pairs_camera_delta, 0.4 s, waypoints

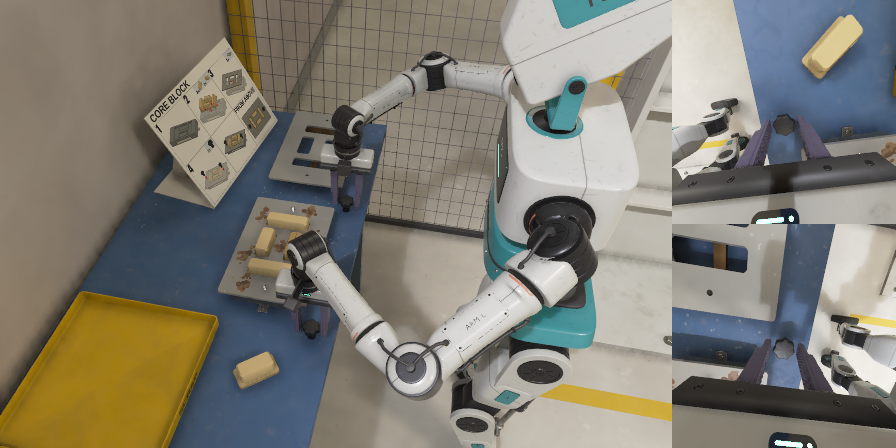R 28 -65 1551, 0 69 73, 98 15 -14, 47. L -55 226 1278, 0 68 73, -98 -15 14, 47. Base. Camera 1942, 0 -69 -73

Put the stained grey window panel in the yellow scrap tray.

R: position x=+0 y=-7 z=-8 rotation rx=-0.1 ry=-0.6 rz=-0.1 | L: position x=+0 y=-8 z=-8 rotation rx=-0.1 ry=-0.5 rz=-0.4 | base forward=+0 left=+0 turn_left=+0.0
